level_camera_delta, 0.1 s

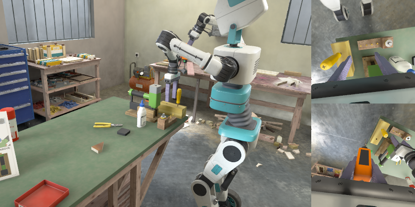R 212 263 1733, -40 91 13, -32 0 -95, 42. L 125 519 1520, 0 100 0, -52 0 -85, 80. Base. Camera 1429, 2 35 94, 100 -5 0

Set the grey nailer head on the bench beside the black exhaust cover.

R500499500500500500490 L484455502500500500500
